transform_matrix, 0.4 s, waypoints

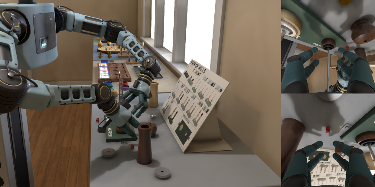R 484 -134 70, 51 39 -77, -61 79 0, 24, tips 18 -20 131, 19 20 131, -19 20 131, -19 -20 131. L 445 10 92, -36 -56 -75, 84 -54 0, 49, tips 18 32 131, 19 -33 131, -19 -32 131, -19 32 131. Base. Camera 606 -1130 542, -10 95 -31, 99 11 1
right matrix: -0.607 -0.611 0.508 0.484 -0.469 0.792 0.391 -0.134 -0.641 -0.001 -0.767 0.070; gripper: 0.024; thumb: 0.018 -0.020 0.131; index: 0.019 0.020 0.131; middle: -0.019 0.020 0.131; ring: -0.019 -0.020 0.131
left matrix: 0.400 0.845 -0.356 0.445 0.633 -0.536 -0.559 0.010 -0.662 -0.001 -0.749 0.092; gripper: 0.049; thumb: 0.018 0.032 0.131; index: 0.019 -0.033 0.131; middle: -0.019 -0.032 0.131; ring: -0.019 0.032 0.131
base: 0.000 0.000 0.000

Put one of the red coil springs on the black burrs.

right matrix: -0.608 -0.611 0.508 0.484 -0.470 0.792 0.390 -0.134 -0.641 -0.001 -0.768 0.028; index: 0.019 0.019 0.131; ring: -0.019 -0.020 0.130
left matrix: 0.401 0.845 -0.355 0.445 0.633 -0.536 -0.559 0.010 -0.662 -0.001 -0.749 0.092
